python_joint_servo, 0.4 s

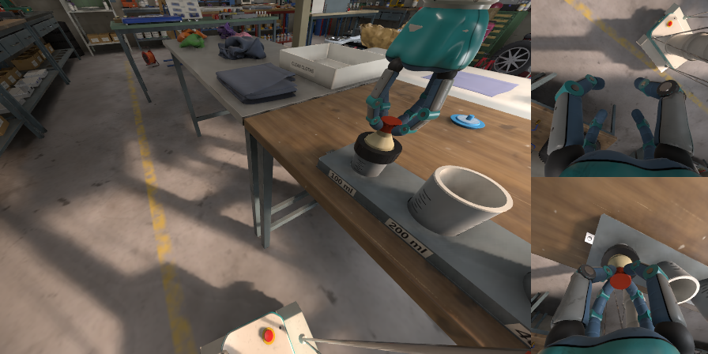R joints 45 74 -50 136 -101 89 80, 315 -295 114, 1 0 -100, -98 19 -1, 21, tips 0 -15 123, 17 0 123, 0 19 122, -17 0 122. L joints 78 96 -74 126 -78 82 -44, 350 381 218, 0 0 -100, 0 -100 0, 58, tips 0 35 123, 35 0 123, 0 -36 123, -36 0 123. Torso joints 505. Base. Head -21 46. Camera 151 -29 250, 65 -25 -72, -36 -93 0
right.servo_j([0.779, 1.291, -0.871, 2.367, -1.765, 1.561, 1.388])
right.gripper.move(0.021)
right.move_thumb(0.000, -0.015, 0.123)
right.move_index(0.017, 0.000, 0.123)
right.move_middle(0.000, 0.019, 0.122)
right.move_ring(-0.017, 0.000, 0.122)
left.servo_j([1.365, 1.673, -1.296, 2.191, -1.359, 1.427, -0.764])
left.gripper.move(0.058)
left.move_thumb(0.000, 0.035, 0.123)
left.move_index(0.035, 0.000, 0.123)
left.move_middle(0.000, -0.036, 0.123)
left.move_ring(-0.036, 0.000, 0.123)
torso.move(0.505)
base.move(0.000, 0.000, 0.000)
head.move(-0.367, 0.804)

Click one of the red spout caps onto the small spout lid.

right.servo_j([0.756, 1.281, -0.887, 2.355, -1.800, 1.545, 1.379])
right.gripper.move(0.006)
right.move_thumb(0.000, 0.013, 0.102)
right.move_index(-0.021, 0.002, 0.090)
right.move_middle(0.000, -0.020, 0.088)
right.move_ring(0.021, 0.002, 0.088)
left.servo_j([1.367, 1.668, -1.296, 2.188, -1.360, 1.430, -0.762])
left.move_thumb(0.000, 0.035, 0.124)
left.move_middle(0.000, -0.035, 0.123)
left.move_ring(-0.036, 0.000, 0.124)
